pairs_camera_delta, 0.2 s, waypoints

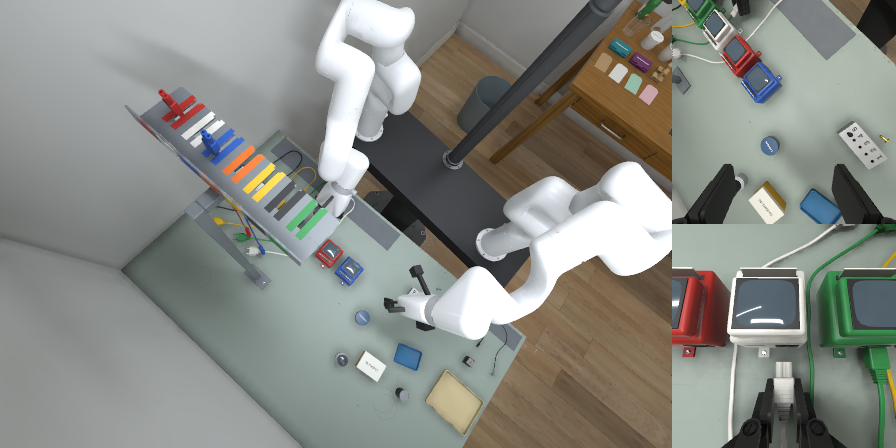R -42 -34 1138, -40 58 71, -76 -65 10, 18. L 190 222 912, -38 6 92, 92 -6 38, 89. Camera 1115, 11 -29 -95

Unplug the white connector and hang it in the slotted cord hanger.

R: position x=+5 y=-12 z=-26 rotation rx=+0.5 ry=-4.5 rz=+3.0 grip=-18 | L: position x=+0 y=+0 z=+0
